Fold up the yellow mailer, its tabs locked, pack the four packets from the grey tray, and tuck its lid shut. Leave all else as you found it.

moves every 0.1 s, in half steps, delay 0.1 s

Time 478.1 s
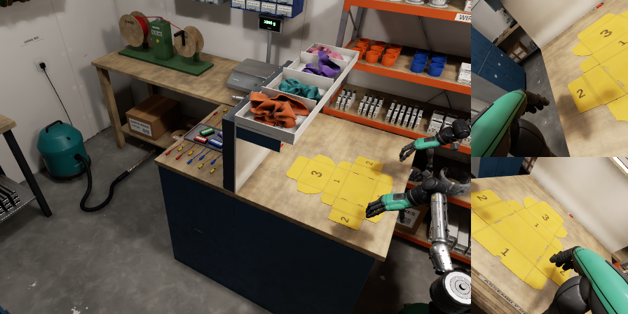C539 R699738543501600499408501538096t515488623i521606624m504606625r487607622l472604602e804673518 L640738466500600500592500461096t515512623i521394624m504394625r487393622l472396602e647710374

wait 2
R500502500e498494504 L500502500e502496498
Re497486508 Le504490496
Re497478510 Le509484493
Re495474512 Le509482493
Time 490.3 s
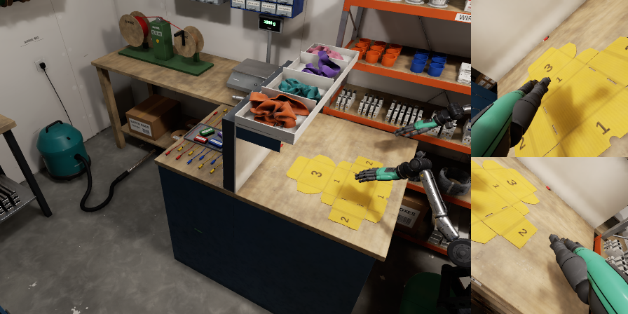C539 R721749591501600496409502542029t555604574i526642599m505653602r483644599l461619590e825680578 L653752514503600502578499438030t556396575i527356596m505346602r482355597l460377585e691735421

R386554476495484506500i501502497e377506521 L405564433506518497500e500500462
R386554476495484506500i501502497e382526509 L406560436506516497500e494486459
R390554476495484506500 L421554445504514498500
R394554478496484504500 L438540455502510498500
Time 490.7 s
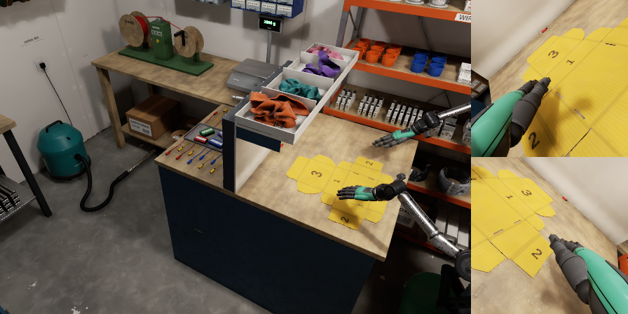C539 R696761586500600493405502531029t556604574i527642599m505653602r483642601l461620589e798678583 L632765501508600506569499428030t556396575i527356596m505346602r482355597l460377585e690735410

R407544484498488504500 L465524474502506498500
R431532489498490504500 L485510490
R460518494
R484506498
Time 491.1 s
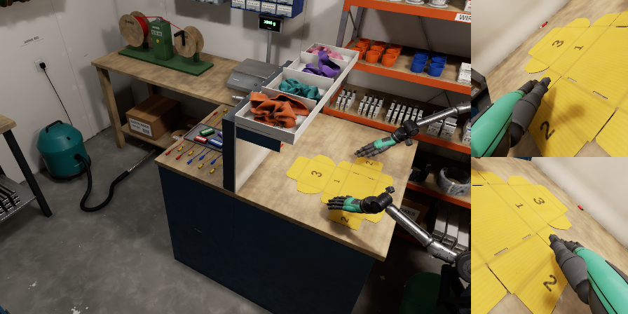C539 R676771582499599489402501520028t556604574i527641600m505653602r483642601l461620589e776685580 L623772494509599507565499424030t556396575i527356596m505346602r482355597l460377585e688733408

hold
hold
hold
hold
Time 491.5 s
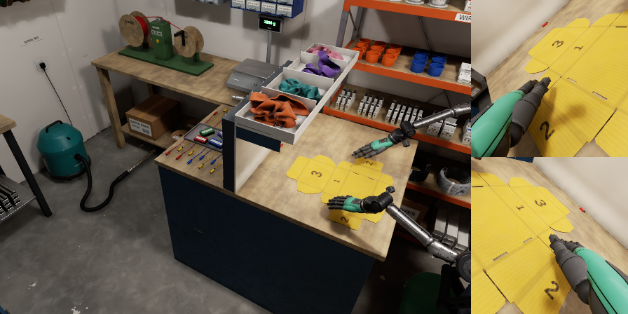C539 R675772582498599489402501520028t556604574i527641600m505653602r483642601l461620589e775685579 L624772494509599507565499424030t556396575i527356596m505346602r482355597l460377585e688733408

hold
R502498502
L500498498
hold
Rl499503497
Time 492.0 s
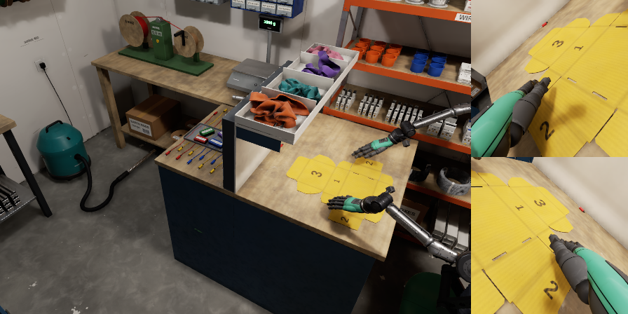C539 R675771582498599489402500521028t556604574i527641600m505653602r483642601l461620589e775685579 L624772494509599507565499424030t556396575i527356596m505346602r482355597l460377585e688733408

L500500500
R500500500
R502508500l500502497 L500508500
R502518500 L500518500
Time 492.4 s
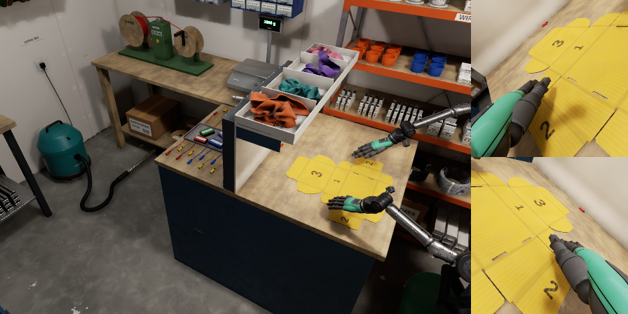C539 R675772582498599489402500521028t556604574i527641600m505653602r483642601l460623586e775685579 L624772494509599507565499424030t556396575i527356596m505346602r482355597l460377585e688733408

R500532500l500500499 L500532500
R500538500l500499501 L500538502
R500536500 L500536502
R500528500 L500528500
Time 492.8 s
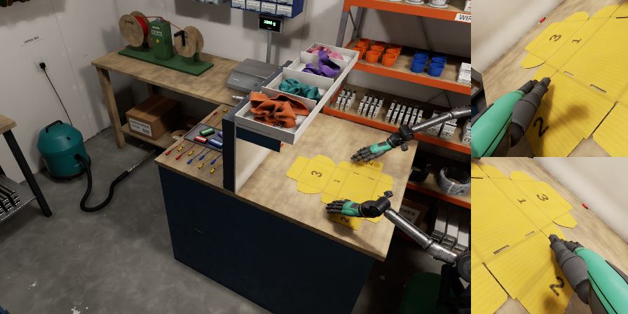C539 R675779582498599489402501520028t556604574i527641600m505653602r483642601l460623585e773689579 L623780495509599507565499424030t556396575i527356596m505346602r482355597l460377585e690734409

R500518500 L500518498
R500512500 L502512498m499501501
Lr500501501
Rr499502497 L500508500m499503503
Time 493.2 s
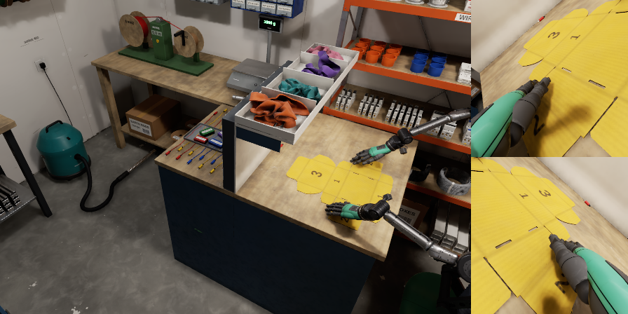C539 R675782582498599490402500521028t556604574i527641600m505653602r483643601l460623585e772691578 L624782495508599508565501424031t556396575i527356596m505344599r482355596l460377585e691735409

Rr499502497 L500506500m499503503r501501502
Rr499503496 Lm499504504r501501502
Rr499503495
Rr499503495 Lm499503504
Rr499503495
R498502498r499503494 Lm498503504
Rr500503494 Lm498505506r500502502
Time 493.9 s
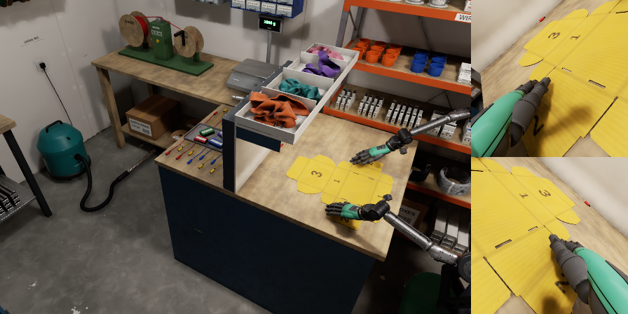C539 R675782582498599490402500521028t556604574i527641600m505653602r482643600l460623585e772691578 L623782495507599508565501424031t556396575i527356596m505345599r483354597l460377585e691735409

Rr500501498
R500500500r500500499 Lr500502502
Rm499500501r500501498 Lm499505506
R500502500r500502497 Lm499506506
R500504500r500503496
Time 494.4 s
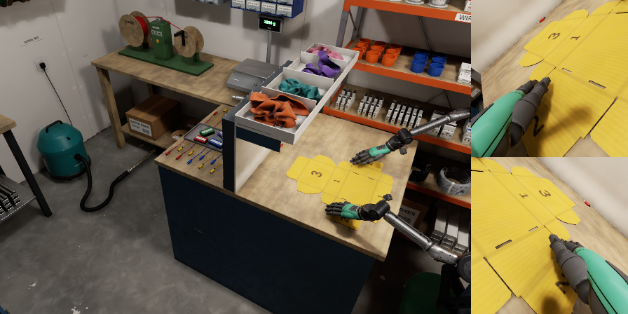C539 R675782582498599490402500521029t556604574i527641600m504654602r482643600l460623585e772691578 L623782495507599508565502424031t556396575i527356596m504345601r482355597l460377585e691735409

R500508500 Lm499506506
R500508500m500500499r500503495
R500508500i500502497r499502495 Lm499506507
Rm500499501r499502495
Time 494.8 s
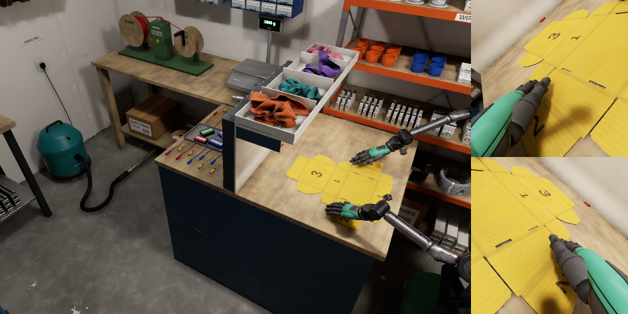C539 R675783582497599490402499521029t556604574i527641600m504654601r483644599l460623585e772691578 L623782495507599508565502424030t556396575i527356596m504346601r482355598l460377585e691735409

Ri500503496
Rr500500501
Ri499503496m500498503r500498503
R505504494498498498500i499503496r500498503e500494500 L507506491496502498500m499507507
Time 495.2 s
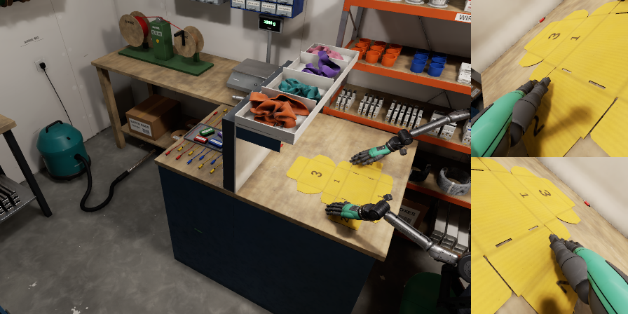C539 R675783582497599490402499521030t556604574i527642599m505655600r482646596l460623585e772692578 L623781495507599508565502424030t556396575i527356596m504346601r482356598l460377585e691735409

R518502486498494498500i499503495m500497504r500500501 L517504476496506498500
R531502477500490496500i500502496m500498503r500499501 L524504462496508496500m499507507
R539502474500488496500i501502495r501500501 L529504455496510496500r500499500
R543502472500486498500i501500498m500498503 L533506453496514496500
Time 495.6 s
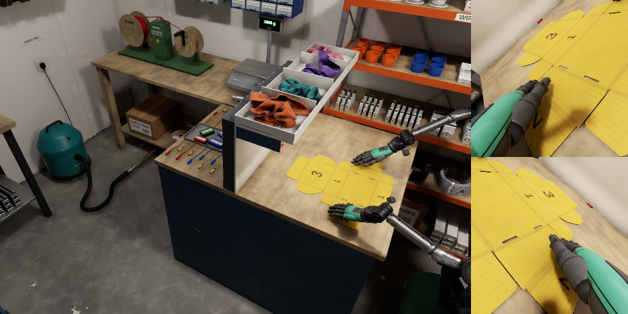C539 R678783580497599490401499517031t556604574i526643598m504656600r482645597l460623585e775690579 L626781491507599508563502422030t556396575i527356596m504347602r482356598l460377585e692736404

R545504473498484498500m501496504 L533506451496516496500m500506507
R545504473498484496500i500500501m501496504r500499501 L532506449496516496500r500499499
R545504473500482496500i500499502m501496504 L530506449496516496500r500499498
R547506473500482496500i500500501m501496504 L530506447496518496500m501507507
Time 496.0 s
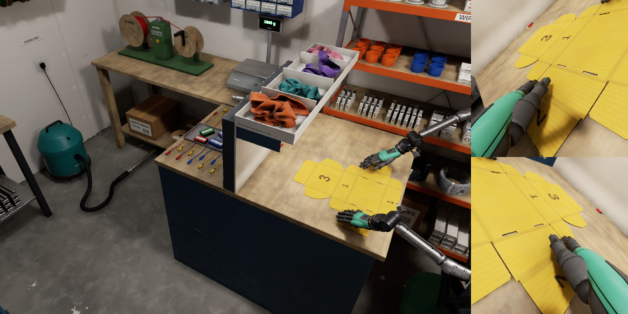C539 R688783574498599490400499505030t556604574i527644596m504654602r483645598l460623585e785689582 L633781480508599507553502415030t556396575i527356596m503346602r482354597l460377585e696735391

R547506471498482496500m502497502e532496505 L530504447496518496500r500499498
R545508473498482496500m502498502e528496505 L530506449496516496500r500500499
R543508474498482496500m502496503 L529506451496516498500r500499498
R541506474499484494500m502498501 L527506455496516498500
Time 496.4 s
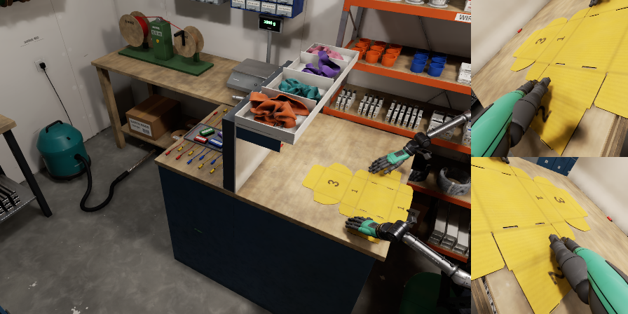C539 R696783570499599490400498494030t556604574i527644597m504653602r483645598l460623585e790688583 L638781471508599506544502410030t556396575i527356596m504347603r483356599l460377585e698732383

R539506476501486494500m502498501 L525506458496516496500
R532508479501486494500m502500498 L522506462496514496500
R528508481499488494500m502500498 L520506466496512496500m501505506r500498496
R522506486498490496500m502500498 L515506475494508495500
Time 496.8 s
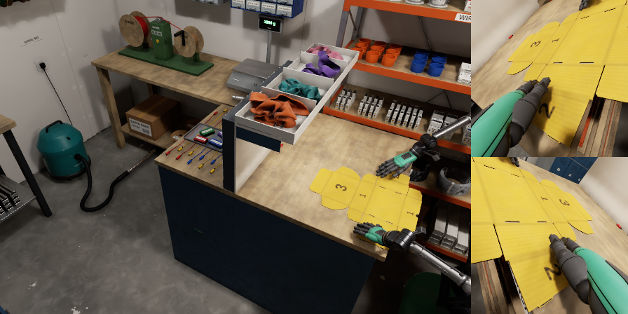C539 R704783565500599490401498483031t556604574i527644597m504655601r483645598l460623585e797689583 L643781461509599505533502406030t556396575i527356596m504347602r483357600l460377585e702729373

R511504491m502501497 Lr499498496
R504504496m502501496 Lm501505505r499498495
Rm501502495r500499500 Lm501505505r499498495
Rm501502494r500499500 Lr500498496
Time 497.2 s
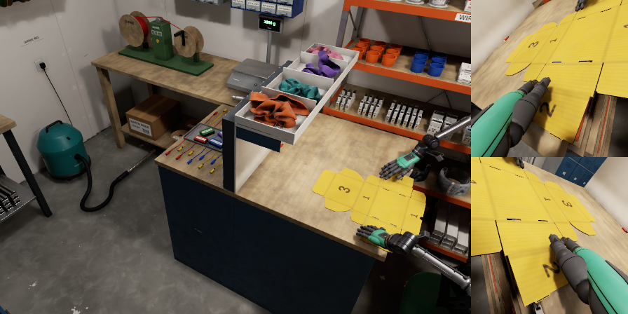C539 R706783563501599489402499481031t556604574i527644597m505656598r482646597l460623585e798689583 L644781459509599505531501405030t556396575i527356596m504346601r482355597l460377585e702728373

Rm500501496 Lm501506507r500500501
Rm499495507e510520497 Lr501502504
Rm499496508e517532496 Lr500502503
Re515532496 Lm500507507
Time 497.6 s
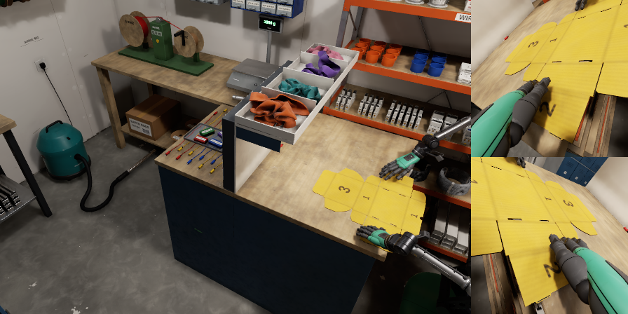C539 R706783563501599489402499480031t556604574i526644596m505656597r482646596l460623585e800692583 L644781459510599504531501405030t556396575i527356596m505346602r482355597l460377585e702728373

Rm500497504r500499502e517536494
Rm500497504e517538492
Re513534491
Rr500499502e511532491
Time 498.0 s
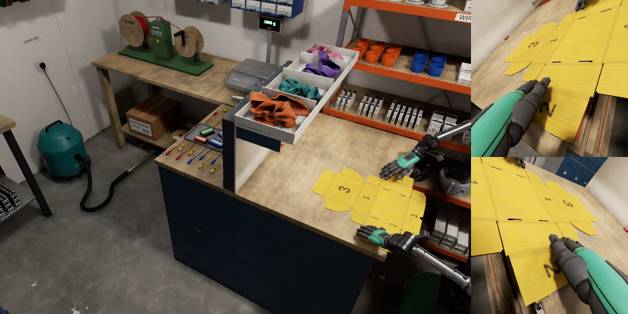C539 R706783563501599489402499480031t556604574i527644596m505656599r482646597l460623585e804699581 L644781459510599504531501405030t556396575i527356596m504346602r482355598l460377585e702728373

Rm500496506e511534491
Rm500495506r500499501e509536489
Rr500496504e509538487
R500504500500500496500m499495506r500499501e507536487
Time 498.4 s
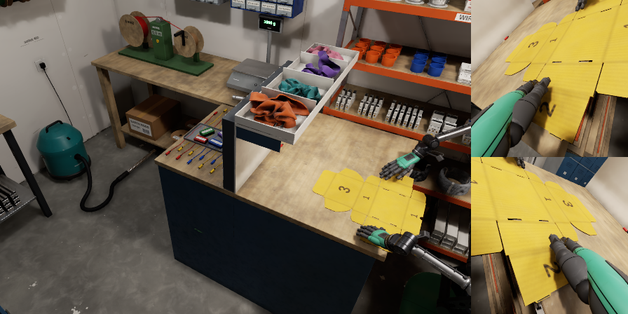C539 R706783563501599489402498480031t556604574i527644597m505655600r482644598l460623585e807706579 L644781459510599505531501405030t556396575i527356596m504346602r482355597l460377585e702728373

Rm499496504e508538485
Rr500501498e508540483
Rm499496505e506544479
Rr500500498e505548476
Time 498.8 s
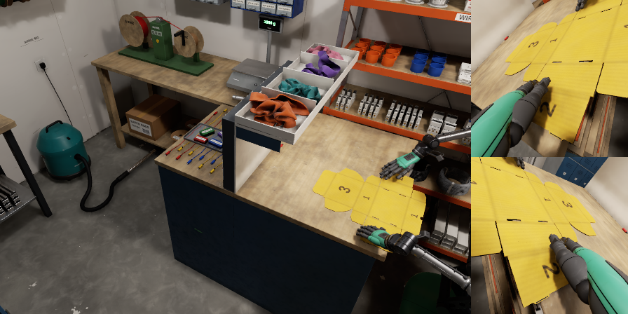C539 R706783563501599489402498480030t556604574i527644597m504654601r483644599l460623585e810714575 L644781459510599505531501405030t556396575i527356596m505346602r482355597l460377585e702728373

R500506502m499496505r499500497e505550472
Re501554468 Lm500507507
Rm499496504r500498500e500556464
R502506500500502496500r500499500e497544470
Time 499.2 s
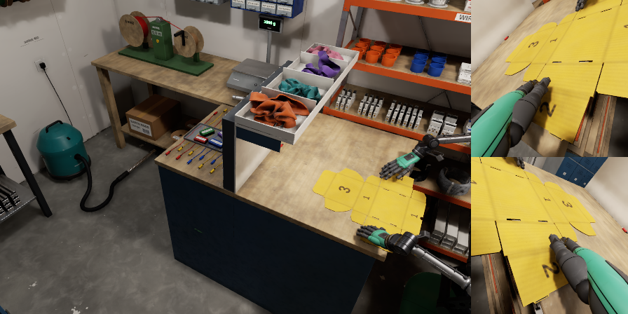C539 R706783563501599489402498480031t556604574i527644597m505655601r482644597l460623585e811725569 L644781459510599505531501405030t556396575i527356596m504347602r482355598l460377585e702728373

Rm499496503r500499502e496522483
Rm498495505r500501500
Rm498494506 Lm500507508
Rr500500501
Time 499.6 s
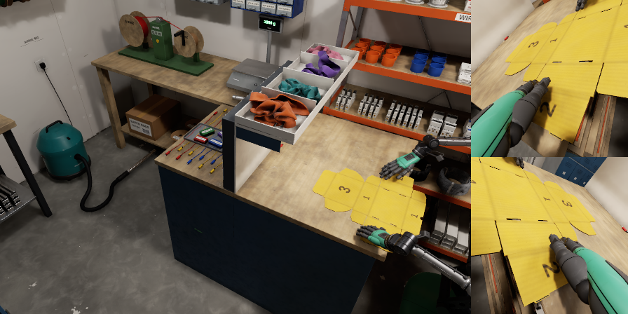C539 R706783563501599489402498480031t556604574i527644597m505655600r482644597l460623585e811728567 L644781459510599505531501405030t556396575i527356596m505347602r482355598l460377585e702728373

R500502502500500496500
R498496502m498494507 L502498500496502498500m500507507
R496488504m498494507r500500501 L504486502
R484482516500496502500m499493507 L517480514500512500500m500506506
R470480533501492508500m499496504r500500499 L535478528508522501500m500503503
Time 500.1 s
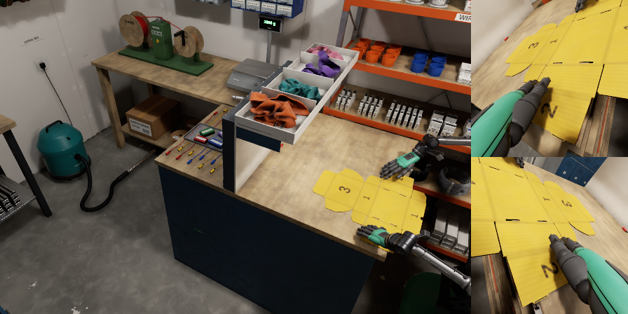C539 R706782564501599489402499480029t556604574i527644597m504652603r482645598l460623585e811727567 L644780459510599504531501405028t556396575i527356596m504350606r482355598l460377585e701727373

R454490551500488514500m500501499 L560490545514536502500m500502502
R443504566500484518500m501505496r500500499 L578504557518548504500m500495495
R436512574502480522500m501505495r500499500 L587514566522552504500m500494494
R434514575501480524500r500499500 L587516566524552505500m500495494
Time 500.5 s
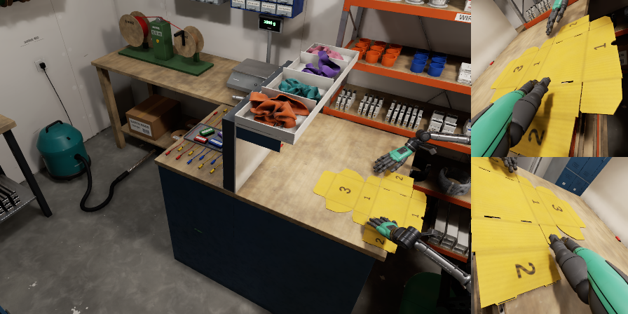C539 R695781576491599489405488470029t556604574i527644597m504652604r483642601l460623585e798730566 L658778470509599512501512401028t556396575i527356596m504350606r482355598l460377585e703731376

R436518568501480524500r500504495 L588518564522554504500m500498497
R442524556500480522500 L586518562522552504500
R452530531498482522500 L571524552520542504500
R461534506494484519500 L552530538514530502500
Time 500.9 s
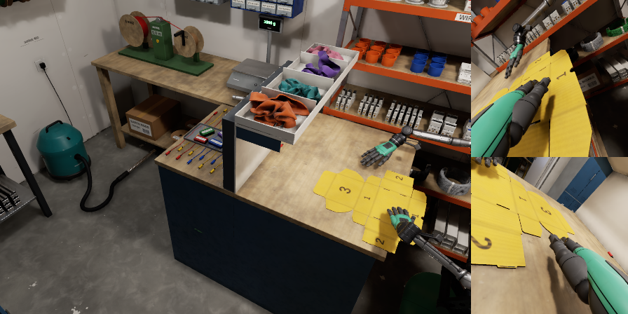C539 R681785589476596485414472457030t556604574i527644597m504653602r483642601l460623585e776729563 L677782484513596524464527411030t556396575i527356596m504347602r482355598l460377585e705738384

R475534491494488515500r500499500 L530530521508518501500
R483524488497492512500r499503497 L509526507
R493514491 L502516500
hold
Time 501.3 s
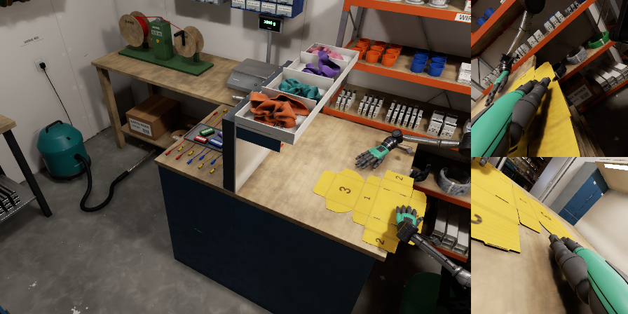C539 R675790587467592479422461452030t556604574i527644597m504653602r483642601l460623585e765725560 L682788488515595527454531417030t556396575i527356596m504347601r482355598l460377585e706741387

R502502500500500500500r500500499 Lm500501502
Rr500500499 L500500500
Rr500499500
Rr500503495
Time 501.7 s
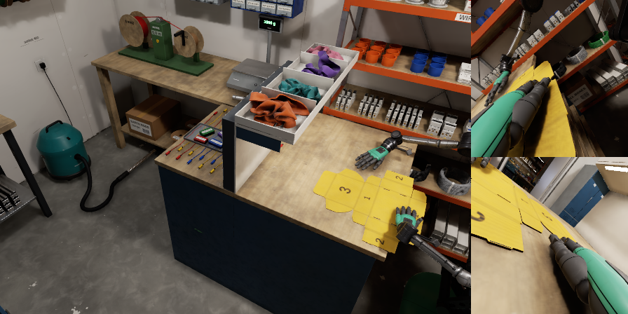C539 R675791587466592479422461451030t556604574i527644597m504653602r482641602l460623585e764725559 L682788488515595528454531417030t556396575i527356596m504346602r482355598l460377585e706741387

L498502500500500502500
L498504502503500506500m500501501
L498508502507500513500
L496510502508500517500
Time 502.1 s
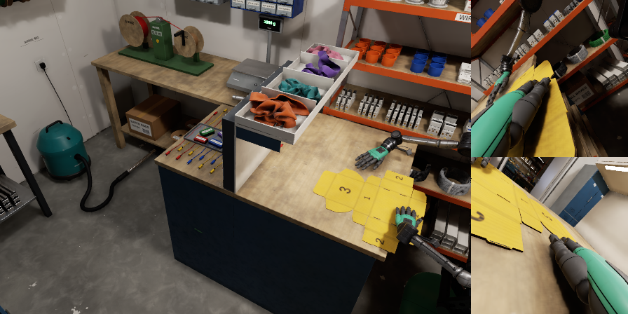C539 R675791587467592479422461451030t556604574i527644597m504653602r483642602l460623585e764725559 L682788488512595530453532418030t556396575i527356596m505346601r482355598l460377585e706741387

L496510504510500521500m500502502
L496512504510500521500i500501501
R495498493 L496510502508500517500m500502503
R490498485 L496508502505500513500m500502503
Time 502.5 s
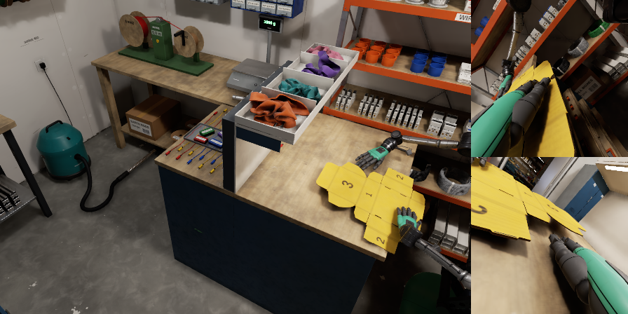C539 R675791586467592479422461452030t556604574i527644597m504653602r483642601l460623585e765725559 L680791489498593538448532420030t556396575i527357597m504346601r482355597l460377585e710742384

R481500472500498500500 Lm500503503r501500500
R476500461500496500500 L500504500500500502500
R471500453 L500502500r501500501
R469500450500498500500
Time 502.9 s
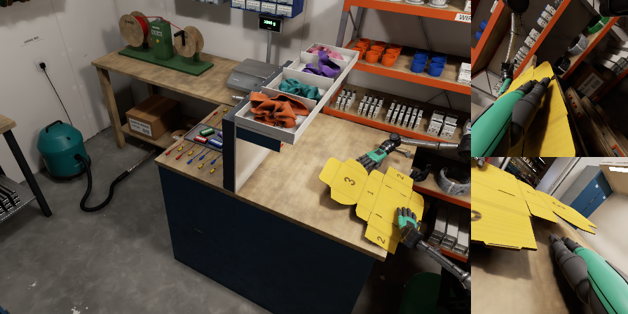C539 R671791580467592479423461450030t556604574i527644597m504653602r483642601l460623585e764727558 L680791489496592539447532421030t556396575i527357597m504346601r482355597l460377585e711742384

R467500448500496500500 Lr500501501
R467500450 Lm501503504r500503503
R469498450500496500500 Lr500502502
R471500453 Lr500500499
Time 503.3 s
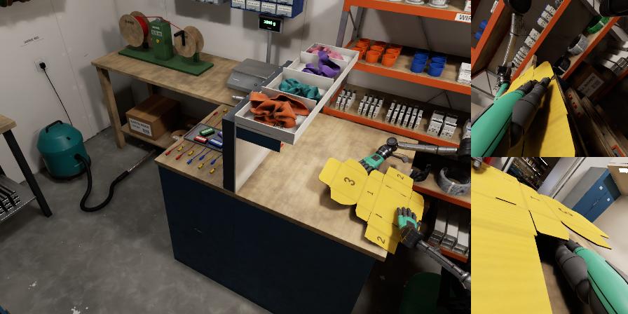C539 R663791568468592478424461448030t556604574i527644597m504653602r483642601l460623585e762730553 L680791489496592539447532421030t556396575i527357597m504346602r483355598l460377585e711742384

R476500461
R485500474500498500500 Lr499500500
R491498487
Lr500500501
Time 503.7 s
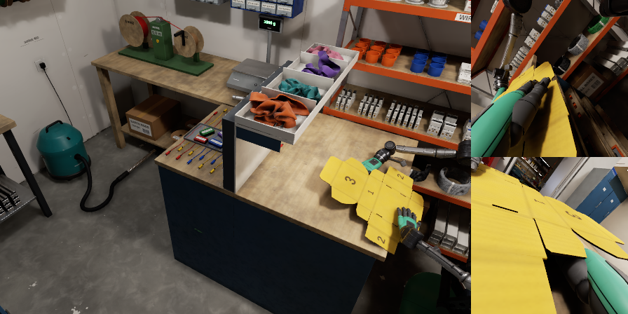C539 R659791562468592478425461447030t556604574i527644597m504653602r483642601l460623585e760730551 L680791489496592539447531421030t556396575i527357597m504346602r482355597l460377585e711742384

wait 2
Lm501503503
Lr500501501
L502494500498500500500r500502501
L502486498494500495500r500501501
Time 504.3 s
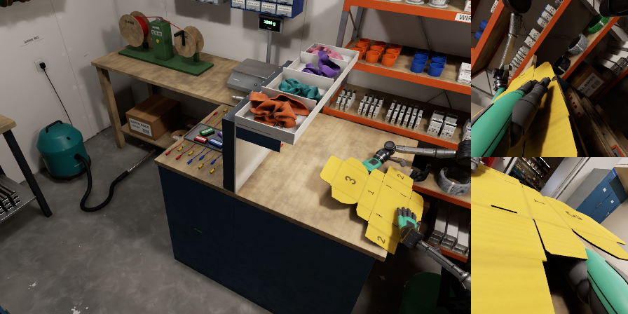C539 R659791562468592478425461447030t556604574i527644597m504653602r483642601l460623585e760730551 L680791489496592539448531421030t556396575i527357597m505346602r482355597l460377585e711742384

R500500500 L502474500493500489500m500503503r500500499
Rr500499500 L502462504492500483500m499501501r500499499
Rr500503496 L490464521492502479500m499498498
L478476540492502477500
